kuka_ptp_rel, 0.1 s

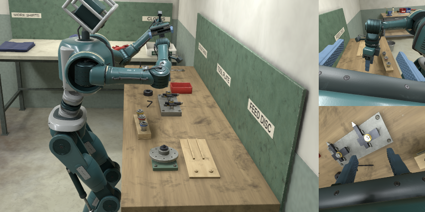R joints 87 4 -74 91 -102 98 103, 434 81 181, 17 13 -98, -30 -94 -17, 60. L joints 48 54 -4 91 -37 90 -61, 412 270 399, -2 -100 -7, -96 4 -28, 110. Torso joints 387. Base. Camera 215 -1731 758, 9 93 -36, 100 -9 4

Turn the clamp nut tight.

END
